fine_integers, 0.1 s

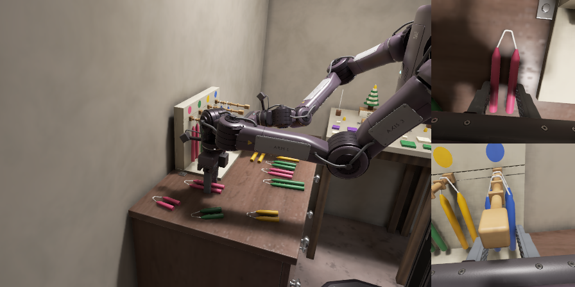R 663 -114 101, 97 0 -25, 0 -100 -1, 39. L 601 208 14, 4 0 -100, 1 -100 0, 39. Base. Camera 301 953 501, 33 -86 -40, -93 -37 3
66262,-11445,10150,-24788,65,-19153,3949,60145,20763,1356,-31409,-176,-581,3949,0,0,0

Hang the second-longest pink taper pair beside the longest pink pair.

66274,-11527,10244,-24782,70,-19160,5349,60156,20765,1351,-31412,-153,-601,50,1,1,5
